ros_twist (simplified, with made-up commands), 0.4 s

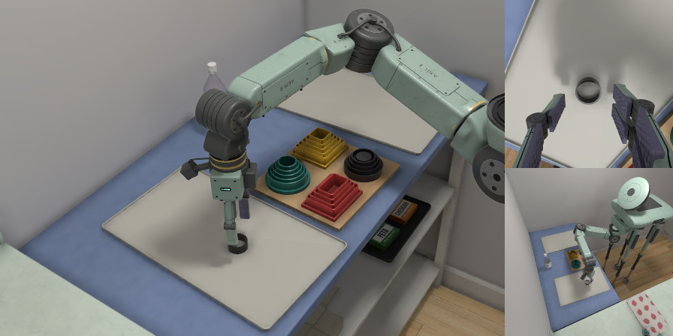R 624 296 65, 0 0 -100, 48 -88 0, 59. Base. Camera 49 944 883, 49 -61 -62, -81 -59 -6

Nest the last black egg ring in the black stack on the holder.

twist: {linear: {x: -0.002, y: 0.000, z: -0.067}, angular: {x: 0.00, y: 0.00, z: 0.00}}
gripper: {position: 0.052}
cmd_vel: {linear: {x: 0.000, y: 0.000}, angular: {z: 0.000}}
